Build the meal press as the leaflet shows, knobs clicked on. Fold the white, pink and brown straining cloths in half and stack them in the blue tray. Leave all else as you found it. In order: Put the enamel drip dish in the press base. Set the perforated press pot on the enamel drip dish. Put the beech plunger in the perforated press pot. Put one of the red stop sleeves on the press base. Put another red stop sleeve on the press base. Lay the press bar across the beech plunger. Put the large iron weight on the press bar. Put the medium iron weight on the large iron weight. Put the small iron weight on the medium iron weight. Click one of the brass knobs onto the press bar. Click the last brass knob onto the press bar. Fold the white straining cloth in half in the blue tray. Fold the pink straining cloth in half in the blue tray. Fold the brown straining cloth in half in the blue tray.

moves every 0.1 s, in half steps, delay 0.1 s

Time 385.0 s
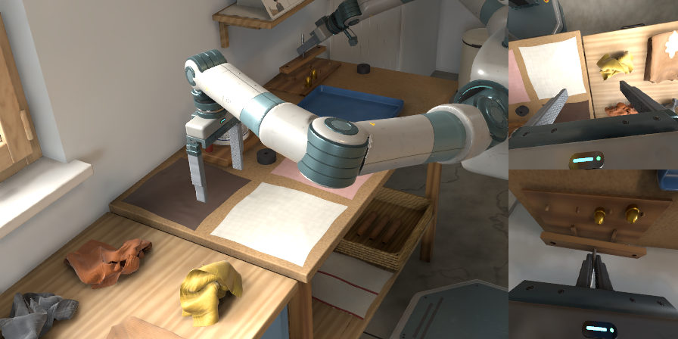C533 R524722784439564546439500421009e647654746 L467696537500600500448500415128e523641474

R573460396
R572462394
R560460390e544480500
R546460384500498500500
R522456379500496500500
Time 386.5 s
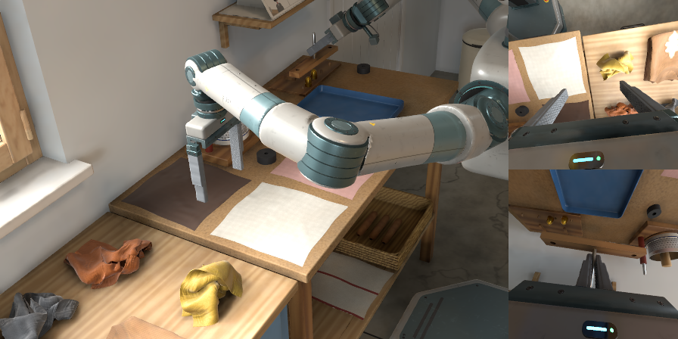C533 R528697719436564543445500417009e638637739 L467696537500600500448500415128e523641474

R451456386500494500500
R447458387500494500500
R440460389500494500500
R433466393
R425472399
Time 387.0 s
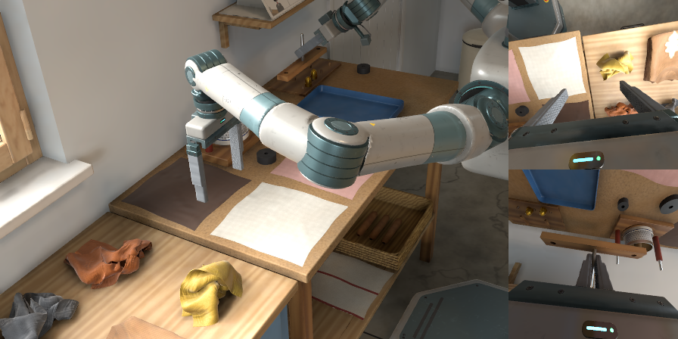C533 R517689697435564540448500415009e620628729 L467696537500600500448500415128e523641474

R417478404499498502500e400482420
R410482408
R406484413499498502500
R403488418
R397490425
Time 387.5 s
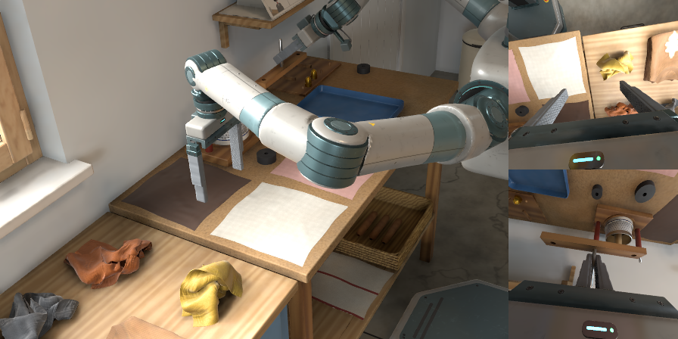C533 R500685678434564539449500414009e601624713 L467696537500600500448500415128e523641474

R391492436
R385494457
R381496481
R385496511
R391498531
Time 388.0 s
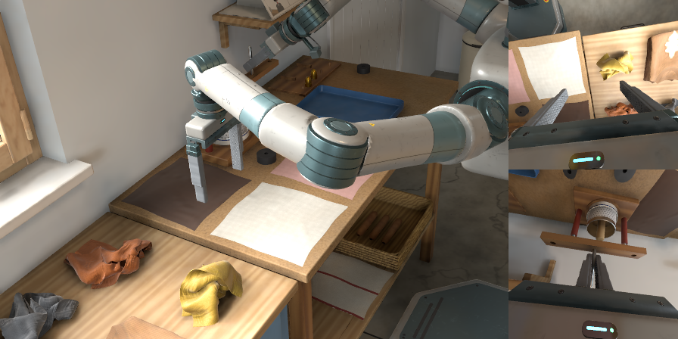C533 R478684667434565539449500414009e585627697 L467696537500600500448500415128e523641474

R406500544
R425504545
R449514533
R471520521
R488518511
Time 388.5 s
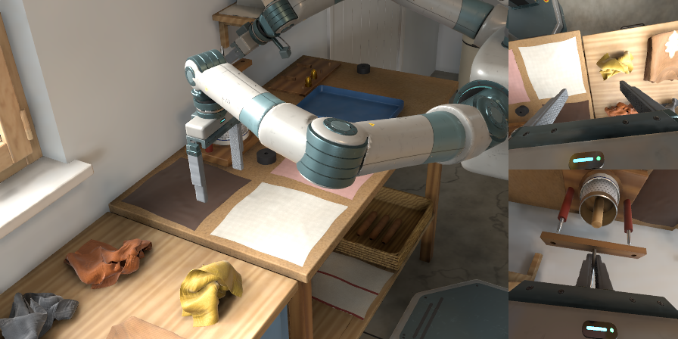C533 R460685673434565538450500414009e577634691 L467696537500600500448500415128e523641474

hold
hold
hold
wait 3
R505496504
hold
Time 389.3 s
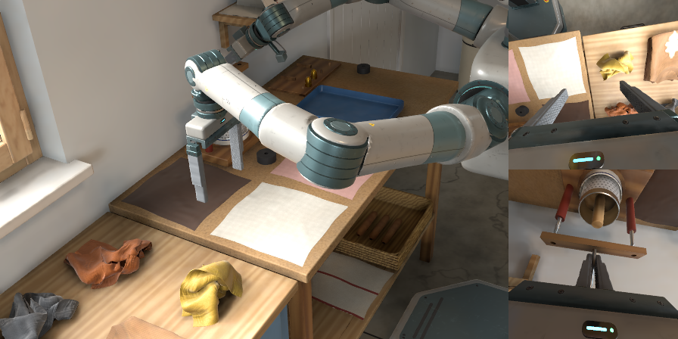C533 R458688674434564538450500414009e576636690 L467696537500600500448500415128e523641474

hold
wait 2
R504498501
R506502502500502500500
R506506502
R506510502
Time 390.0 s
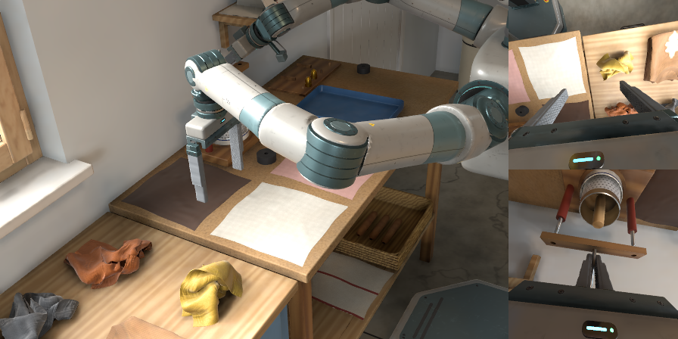C533 R458688674434564539449500414009e577636691 L467696537500600500448500415128e523641474

R504512499
R504512499
R504512499
R504512501
R504512501
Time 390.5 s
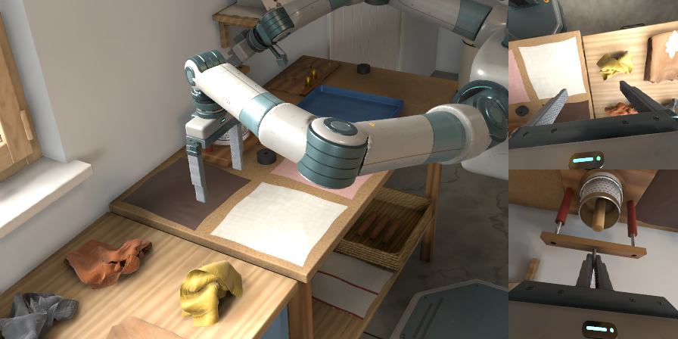C533 R458691674434564539449500414009e576637691 L467696537500600500448500415128e523641474

R504512501
R504512501
R504514501
R504514501
R504514499
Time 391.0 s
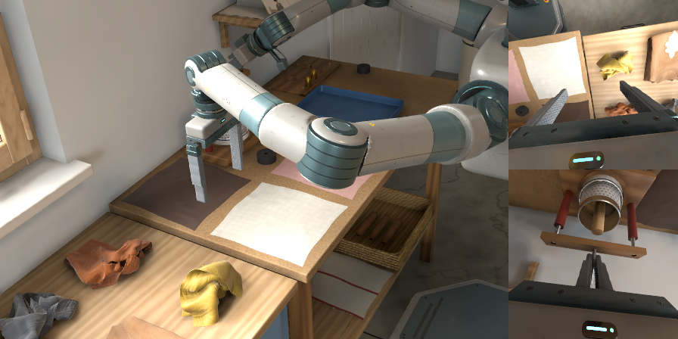C533 R458694674434564539449500414009e576639691 L467696537500600500448500415128e523641474

R504514499
R504514499
R504514501
R502512501
R502512501
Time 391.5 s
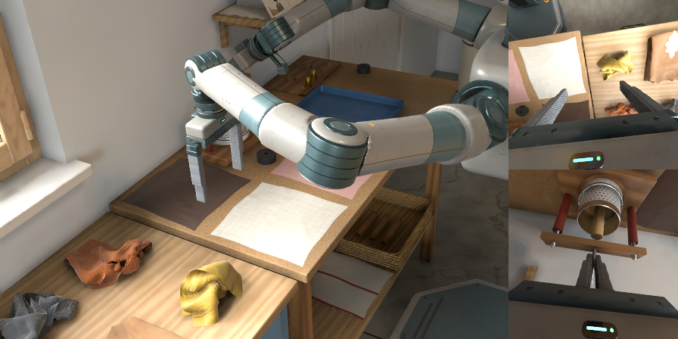C533 R458698674434564539449500414009e575641692 L467696537500600500448500415128e523641474

R504512501
R504512499
R504512499
R504512501
R504514501
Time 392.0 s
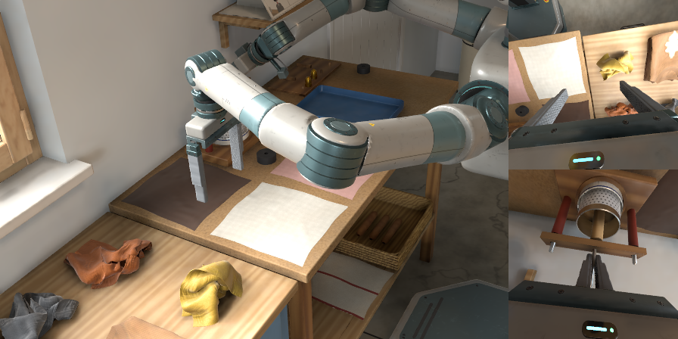C533 R458700674434564539449500414009e575642692 L467696537500600500448500415128e523641474

R504512501
hold
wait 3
R502498501500500500500
hold
hold
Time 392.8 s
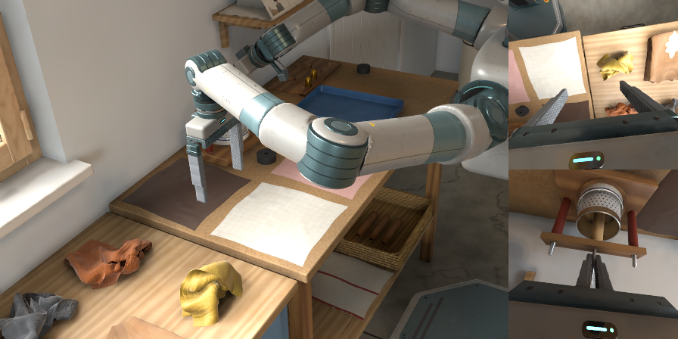C533 R458702674434564539449500414009e575643692 L467696537500600500448500415128e523641474

hold
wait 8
R504498501500500500523
hold
hold
hold
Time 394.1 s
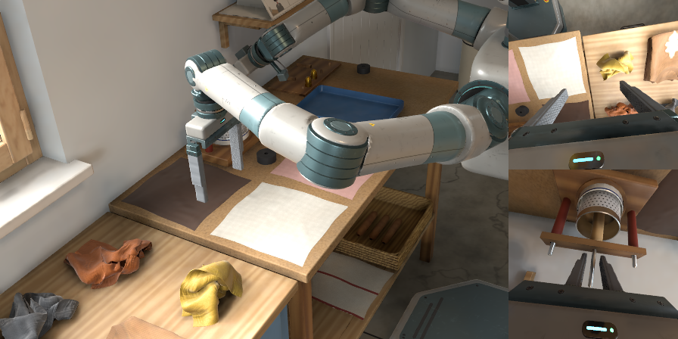C533 R458702674434564539449500414032e575643692 L467696537500600500448500415128e523641474

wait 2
R517498492
R535496481500500500504
R559492467
R582488455500500500508
R599492443499498498500
R609504433497496495514
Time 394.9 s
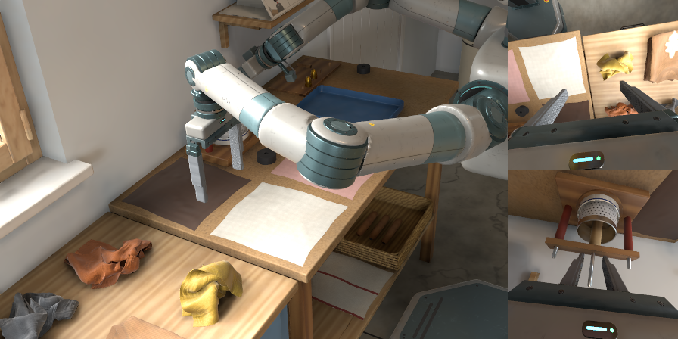C533 R465701670434564539449500414044e577640694 L467696537500600500448500415128e523641474

R601538425493492488500
R587570423489486480516
R571600425487482473500
R560616430486478469509
R547624438487480471500
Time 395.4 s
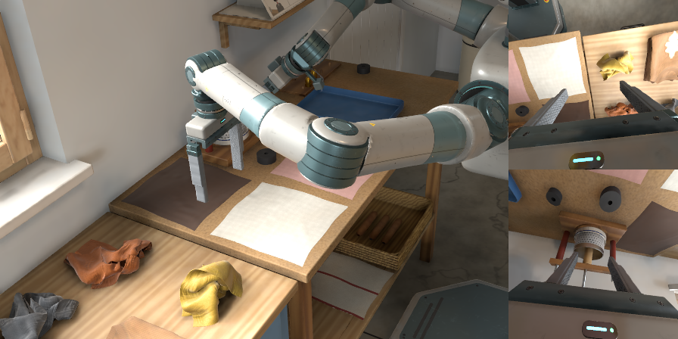C533 R483709656437571532455500411074e579639697 L467696537500600500448500415128e523641474

R533622449490482476500
R520614466492488485500
R507598481495492490500
R500578494
R498558499
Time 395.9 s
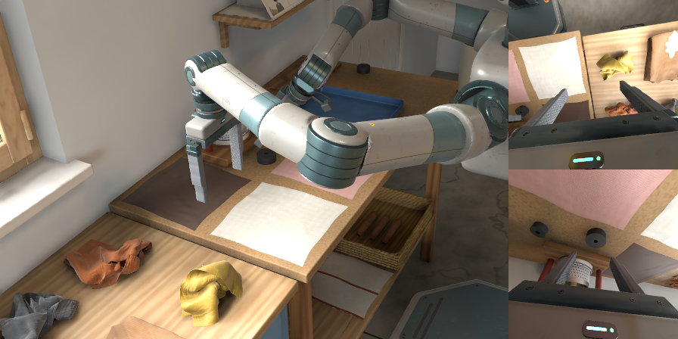C533 R488733647445581521465500406083e576652697 L467696537500600500448500415128e523641474

R499536502
R500516500
hold
hold
hold
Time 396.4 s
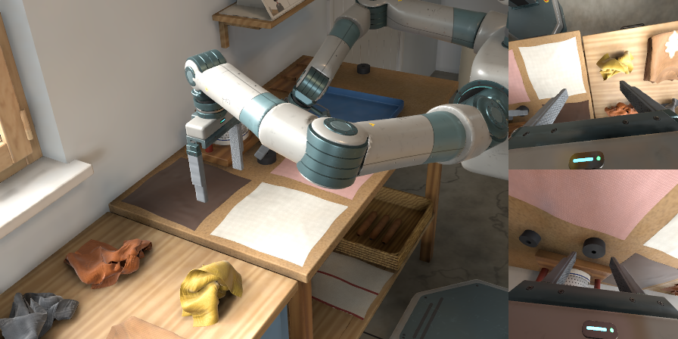C533 R488740646446582520465500406083e574657696 L467696537500600500448500415128e523641474

R502506501
R504514501
R504524501
R504530501
R502530501
R502524501
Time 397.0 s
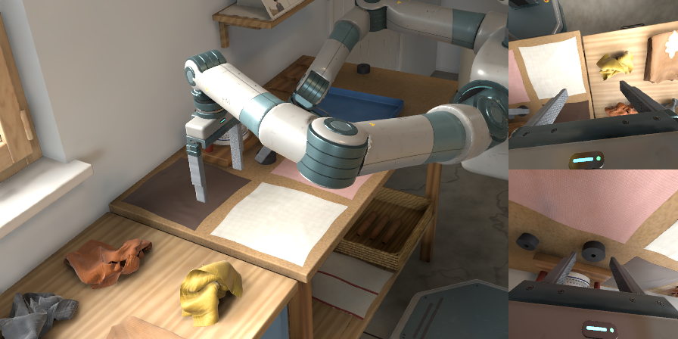C533 R488744646446582520466500406083e574659696 L467696537500600500448500415128e523641474

R504514501
R504506501
hold
hold
hold
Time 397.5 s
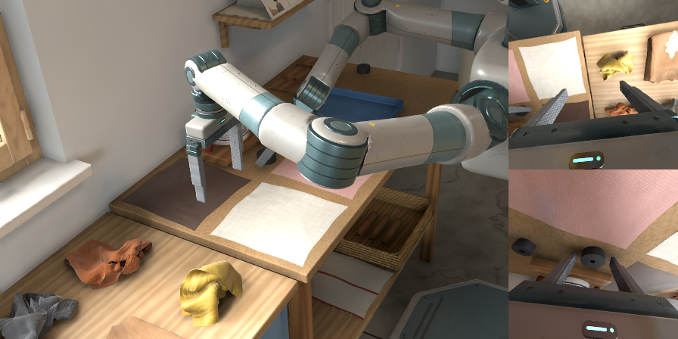C533 R488747646446582520466500406083e574661696 L467696537500600500448500415128e523641474

R502498501500500500460
R502498501500500500460
R502498501500500500460
R502496501499500502490
R502496501499500502490
R502496501500500500490
hold
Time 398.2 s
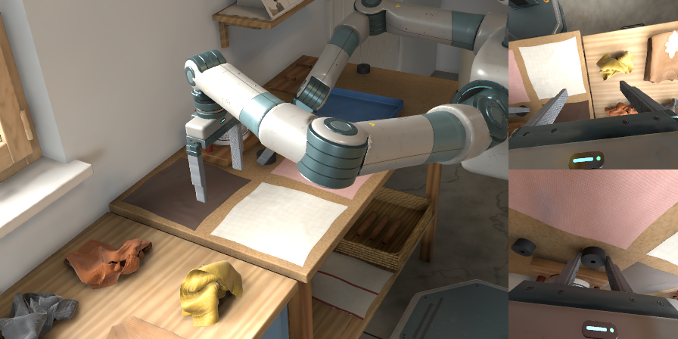C533 R488747647446582520465500406057e574661696 L467696537500600500448500415128e523641474

hold
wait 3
R501480502
R501460504
R500430506
R500408506
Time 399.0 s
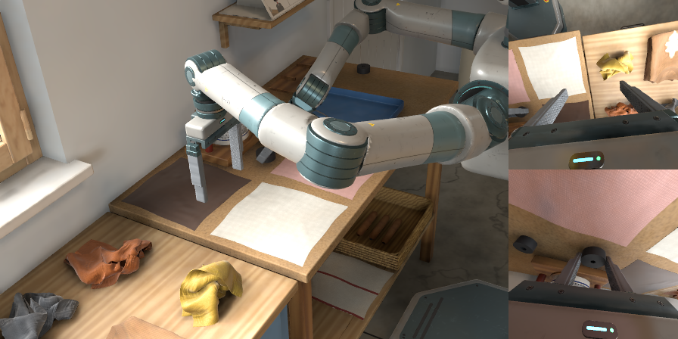C533 R488744647447582520465500406057e574660696 L467696537500600500448500415128e523641474

R500384508
R499370510
R497362512
R496360515
R491358516e523424498
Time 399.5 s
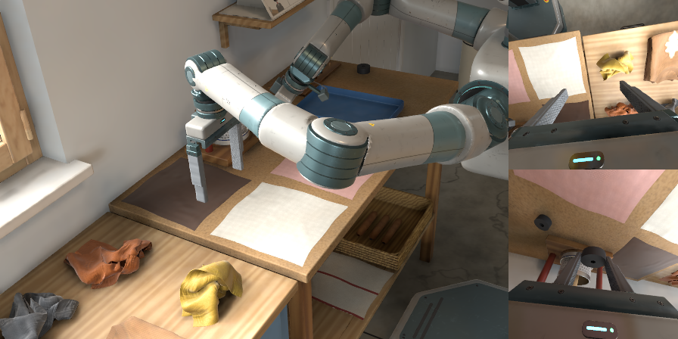C533 R487722649447582520465500406057e577647698 L467696537500600500448500415128e523641474

R488358520e524426496
R483360522e523430492
R480362526
R472366532
R464370540
